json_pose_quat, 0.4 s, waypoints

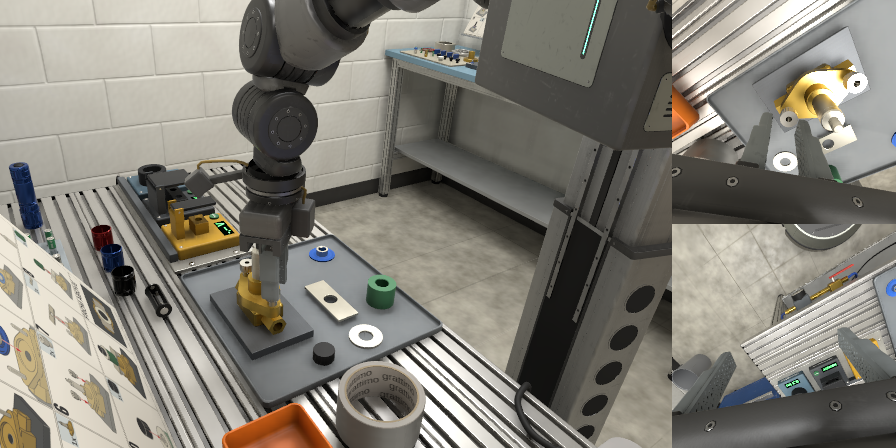R 412 -330 1129, 0 0 -100, 0 100 0, 110. L 558 137 955, 0 0 -100, -45 -89 0, 26. Base. Camera 656 652 1325, -28 -83 -48, -96 29 6
{"right": {"position": [0.412, -0.330, 1.129], "rotation": [0.000, 0.000, -1.000, 0.000], "gripper": 0.110}, "left": {"position": [0.558, 0.137, 0.955], "rotation": [0.001, -0.973, 0.231, 0.002], "gripper": 0.026}, "base": [0.000, 0.000, 0.000]}

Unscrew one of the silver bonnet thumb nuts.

{"left": {"position": [0.560, 0.134, 0.952], "rotation": [0.002, -0.750, 0.662, 0.001]}}
